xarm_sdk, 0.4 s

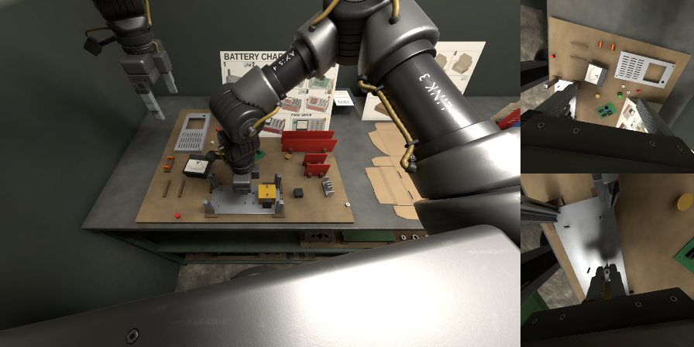R 407 -22 56, 0 0 -100, 98 -19 0, 11. L 590 150 266, 0 0 -100, 98 -19 0, 110. Base. Head -11 55. Camera 121 -14 544, 56 -11 -82, -19 -98 0
right.set_servo_cartesian([407.5, -21.9, 56.3, 180.0, 0.2, 78.8])
right.set_gripper_position(82)
left.set_servo_cartesian([590.4, 150.1, 266.3, -180.0, 0.1, 78.9])
left.set_gripper_position(850)
base.move(0.0, 0.0, 0.0)
head.move(-11.0, 55.0)

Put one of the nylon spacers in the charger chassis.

right.set_servo_cartesian([407.5, -21.8, 39.5, 180.0, -0.3, 78.8])
right.set_gripper_position(0)
left.set_servo_cartesian([590.5, 150.1, 266.2, -180.0, 0.1, 79.0])
